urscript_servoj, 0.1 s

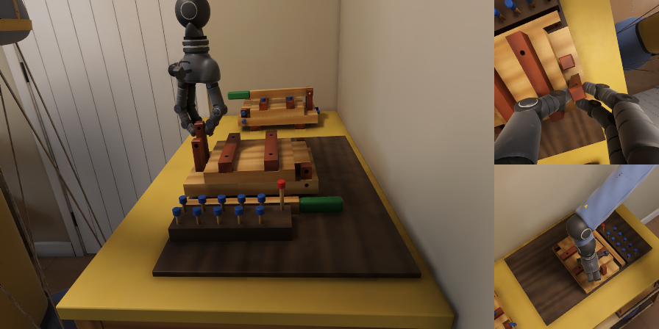R joints 89 37 -117 115 -66 -10 23, 612 -174 158, -4 -1 -100, -79 61 3, 9, tips 0 -17 177, 15 19 179, -15 9 175. Torso joints 922. Base. Camera 605 -980 394, 12 91 -40, 98 -17 -8
servoj([1.5585, 0.6396, -2.0505, 1.9987, -1.1456, -0.1708, 0.4094])
rq_move(241)
set_thumb([0.000, -0.017, 0.177])
set_index([0.015, 0.019, 0.179])
set_middle([-0.015, 0.009, 0.175])
set_torso([0.922])
set_base([0.000, 0.000, 0.0000])

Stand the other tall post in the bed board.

servoj([1.5498, 0.6382, -2.0526, 1.9937, -1.1407, -0.1782, 0.4053])
rq_move(255)
set_thumb([0.000, -0.010, 0.174])
set_index([0.015, 0.005, 0.174])
set_middle([-0.015, 0.010, 0.175])
